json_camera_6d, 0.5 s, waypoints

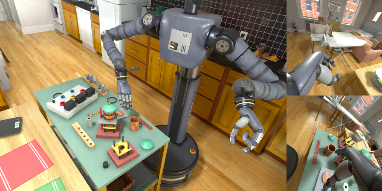R -99 37 1145, -6 82 57, 32 56 -77, 96, tips 15 -15 122, 21 108 123, 4 109 124, -12 110 120, -28 107 100. L 326 169 651, -59 80 -2, -65 -46 60, 15, tips 15 -26 124, 15 -68 125, 6 -44 74, -10 -40 66, -22 -40 60. Base. Camera 1547, 6 -82 -57
{"right": {"position": [-0.099, 0.037, 1.145], "rotation": [0.947, -0.135, 0.292, 0.316, 0.559, -0.766], "gripper": 0.096, "thumb": [0.015, -0.015, 0.122], "index": [0.021, 0.108, 0.123], "middle": [0.004, 0.109, 0.124], "ring": [-0.012, 0.110, 0.120], "little": [-0.028, 0.107, 0.100]}, "left": {"position": [0.326, 0.169, 0.651], "rotation": [-0.475, -0.374, -0.796, -0.649, -0.462, 0.604], "gripper": 0.015, "thumb": [0.015, -0.026, 0.124], "index": [0.015, -0.068, 0.125], "middle": [0.006, -0.044, 0.074], "ring": [-0.010, -0.040, 0.066], "little": [-0.022, -0.040, 0.060]}, "base": [0.000, 0.000, 0.000]}

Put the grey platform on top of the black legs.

{"right": {"position": [-0.144, 0.077, 1.192], "rotation": [0.873, -0.236, 0.428, 0.485, 0.520, -0.703], "gripper": 0.096, "thumb": [0.015, -0.015, 0.122], "index": [0.021, 0.108, 0.123], "middle": [0.004, 0.109, 0.124], "ring": [-0.012, 0.110, 0.120], "little": [-0.028, 0.107, 0.100]}, "left": {"position": [0.326, 0.170, 0.651], "rotation": [-0.476, -0.373, -0.797, -0.650, -0.462, 0.604], "gripper": 0.015, "thumb": [0.015, -0.026, 0.124], "index": [0.015, -0.068, 0.125], "middle": [0.006, -0.043, 0.075], "ring": [-0.010, -0.040, 0.066], "little": [-0.021, -0.040, 0.060]}, "base": [0.000, 0.000, 0.000]}
